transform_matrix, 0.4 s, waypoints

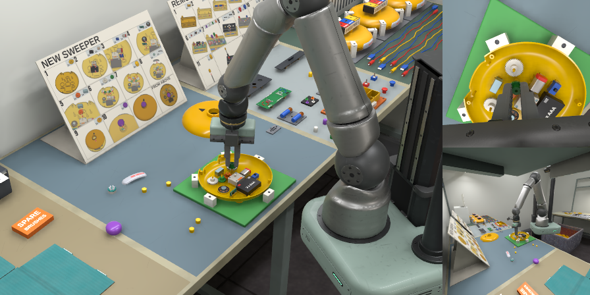R 203 -331 56, 0 0 -100, -89 45 0, 11. Base. Camera 764 989 1112, -30 -76 -58, -93 37 0
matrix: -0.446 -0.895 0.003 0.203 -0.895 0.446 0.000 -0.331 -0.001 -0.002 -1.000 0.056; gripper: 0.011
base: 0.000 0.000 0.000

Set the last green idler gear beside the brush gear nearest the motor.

matrix: -0.446 -0.895 0.003 0.203 -0.895 0.446 0.000 -0.331 -0.002 -0.002 -1.000 0.038; gripper: 0.000
